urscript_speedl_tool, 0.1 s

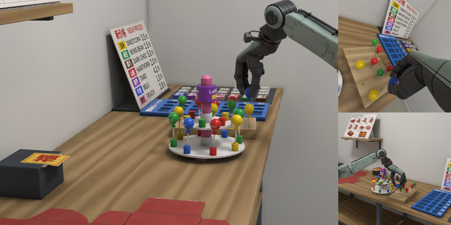R 234 341 1651, 0 100 0, -40 0 92, 20, tips 20 37 148, 30 76 150, 8 77 150, -13 51 68. Base. Camera 1324, 0 24 97, 100 2 0

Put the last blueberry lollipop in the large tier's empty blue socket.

speedl(in_tool([0.005, 0.002, -0.045, 0.00, 0.00, 0.00]), a=5)
rq_move(244)
set_thumb([0.000, 0.000, 0.000])
set_index([0.000, 0.000, 0.000])
set_middle([0.000, 0.000, 0.000])
set_ring([0.000, 0.000, 0.000])
set_base([0.000, 0.000, 0.00])
